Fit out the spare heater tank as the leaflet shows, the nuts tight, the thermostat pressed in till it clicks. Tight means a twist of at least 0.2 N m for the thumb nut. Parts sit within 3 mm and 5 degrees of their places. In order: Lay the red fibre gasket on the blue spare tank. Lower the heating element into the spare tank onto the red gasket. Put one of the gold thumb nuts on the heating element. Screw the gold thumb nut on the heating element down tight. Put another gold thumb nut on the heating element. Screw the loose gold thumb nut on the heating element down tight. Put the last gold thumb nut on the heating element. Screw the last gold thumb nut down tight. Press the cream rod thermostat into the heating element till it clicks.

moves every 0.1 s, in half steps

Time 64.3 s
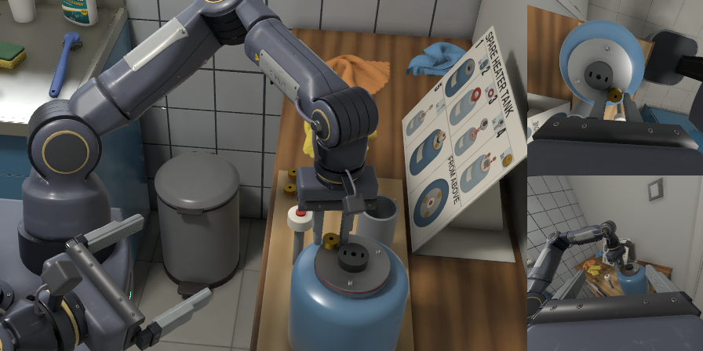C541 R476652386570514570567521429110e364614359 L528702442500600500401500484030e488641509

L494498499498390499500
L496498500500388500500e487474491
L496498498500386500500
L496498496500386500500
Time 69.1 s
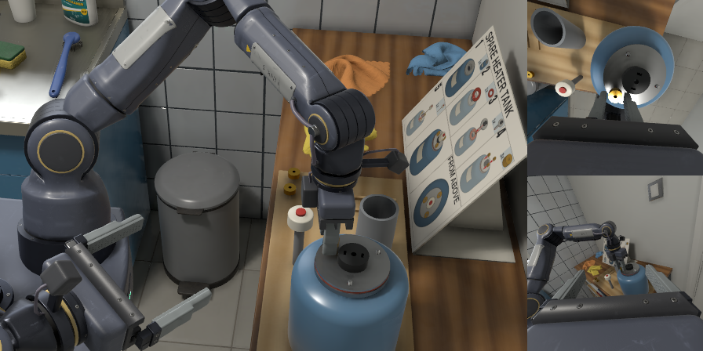C541 R476652386570514570567521429110e364614359 L527702441501600500505500400028e483630504

L496498503500536500500
L498500504500586500495
L499500506500610500500
L500500504500616500500
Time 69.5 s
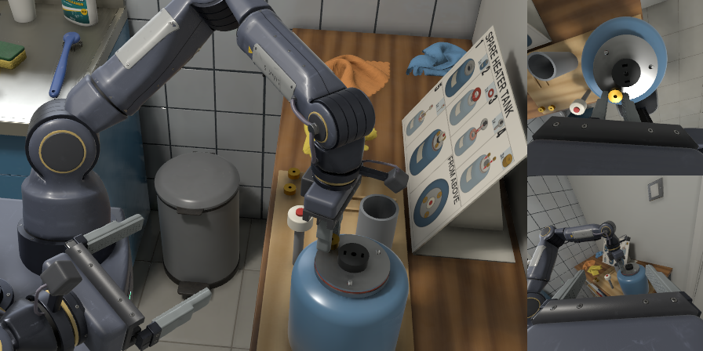C541 R476652386570514570567521429110e364614359 L527702442501600500446500416025e484633506

L500500504500614500500e516534517
L501500503500614500500
L501500503500616500500
L502500501500608500500
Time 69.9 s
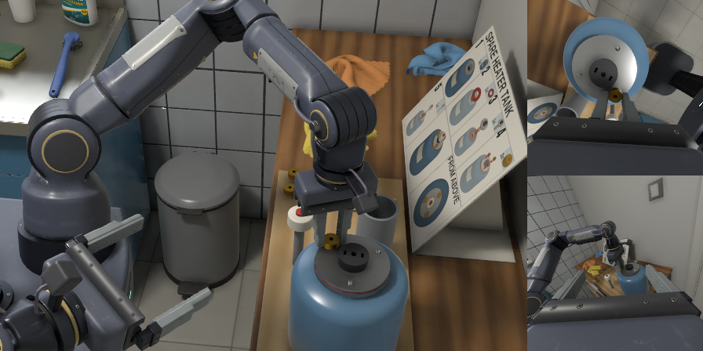C541 R476652386570514570567521429110e364614359 L528702442500600500401500484025e487639509

L500500500500566500500
L497500501500526500500
L497500501
hold
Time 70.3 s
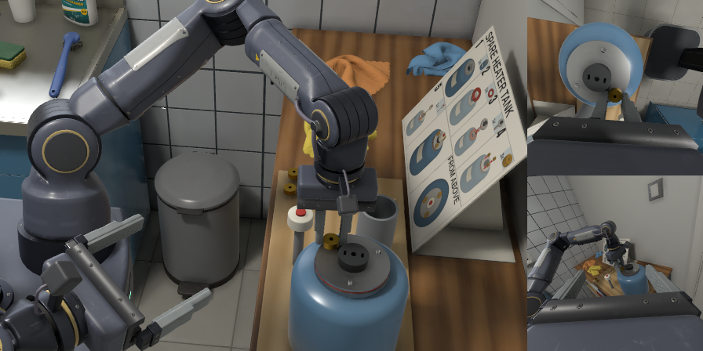C541 R476652386570514570567521429110e364614359 L528702442500600500400500504025e488641510

L497500501500500500510
L497500501500502500505
L497500501500498500500
L496498500500458500500
L496498500500414500500e491482496
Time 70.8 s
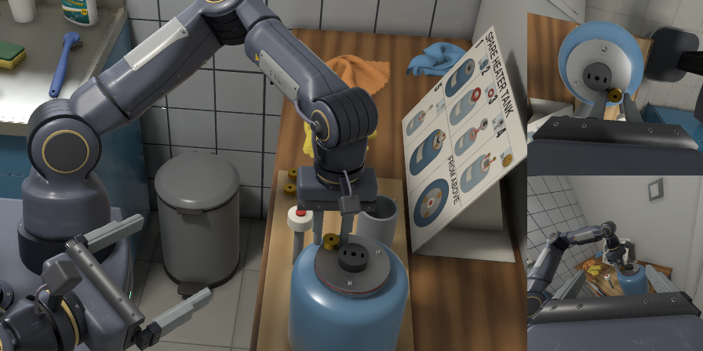C541 R476652386570514570567521429110e364614359 L528703442500600500400500492030e488640510

L494498499500392500500
L495498497500388500500
L495496497500386500500
L496498496500386500500e487474487
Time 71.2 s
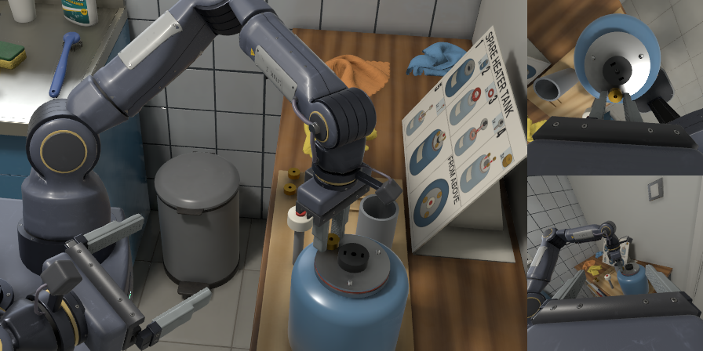C541 R476652386570514570567521429110e364614359 L527703442500600500437500423030e485635507

L497498496500386500500
L497498496500390500495
L498498499501426498500
L497498501501476498500
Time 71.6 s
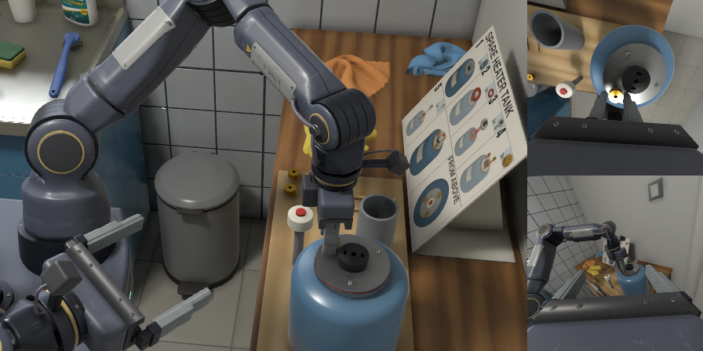C541 R476652386570514570567521429110e364614359 L527703441500600500503500400030e483630504

L497500501500538500500
L498500504500588500500e513526518
L500500504500610500495
L500500504500616500500
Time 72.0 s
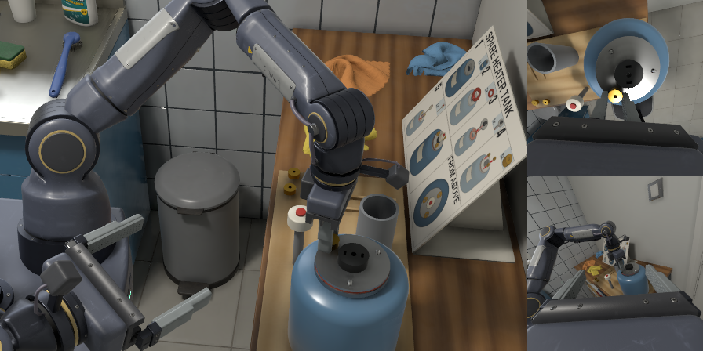C541 R476652386570514570567521429110e364614359 L527702441501600500456501410025e485633506

L500500504500616500500
L501500503500614500500
L501500503500614500505e516536512
L502500501499608502510
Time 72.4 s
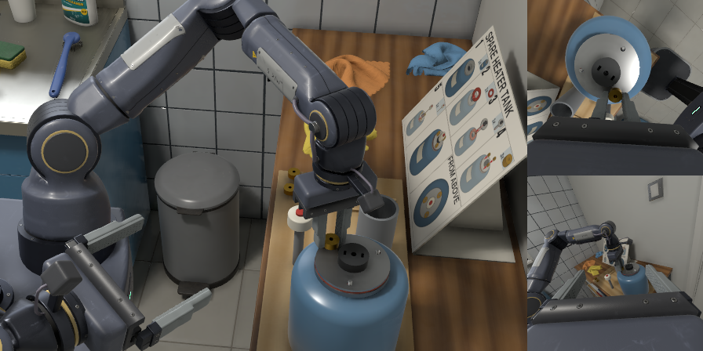C541 R476652386570514570567521429110e364614359 L527703442501600500404501474024e487640509

L500500500499572502506
L497500501500524500500
L496500500500462500500
L496498500500414500500
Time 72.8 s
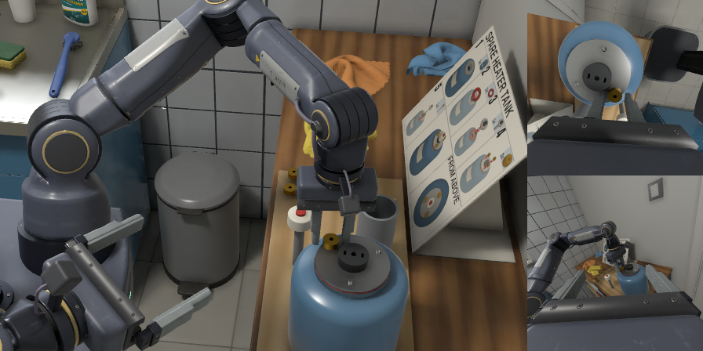C541 R476652386570514570567521429110e364614359 L528703442500600500400500493035e488641510

L495498497500392500500
L495498497500386500500e487472491
L495498497500386500500
L495498497501384498500
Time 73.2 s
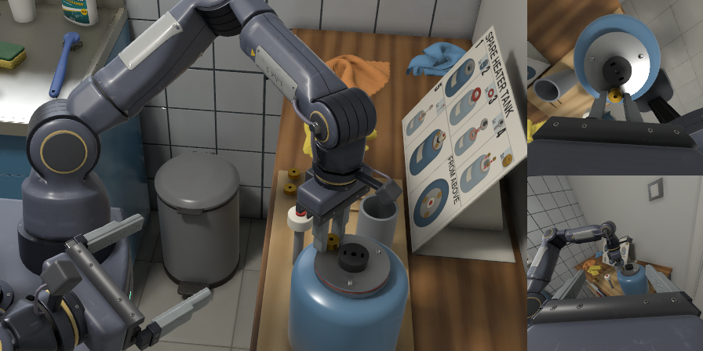C541 R476652386570514570567521429110e364614359 L527703442500600500436500423030e485635507

L495498497501384498500
L497498496500394500495e489478486
L499498497500428500500
L499498502500476500500
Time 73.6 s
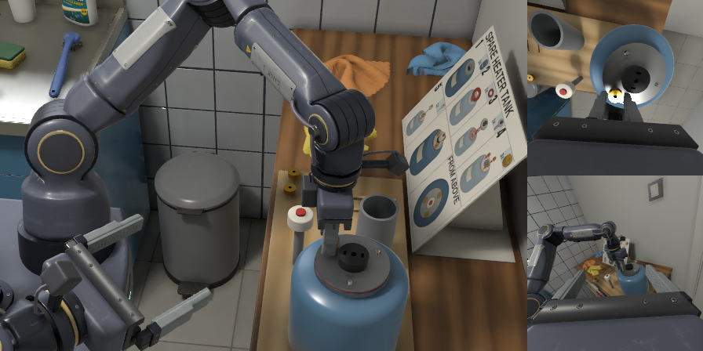C541 R476652386570514570567521429110e364614359 L527703441500600500502500400026e483630504

L498498504500536500495
L498498504500586500500
L499498506500610500500
L500498504500614500500e515532519
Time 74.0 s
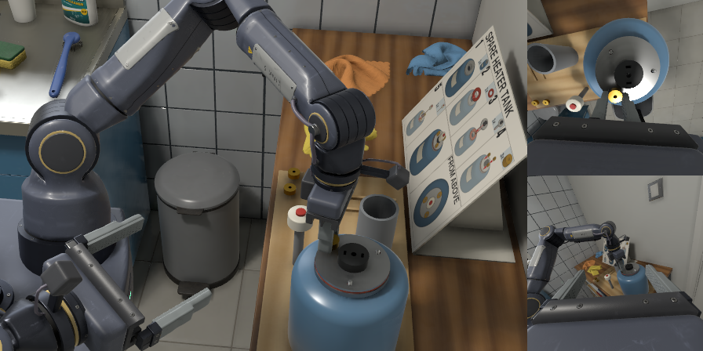C541 R476652386570514570567521429110e364614359 L527703441500600500455500411024e484633506

L500498504500614500495
L501498503500612500500
L501498503500616500500
L501498503500608500510
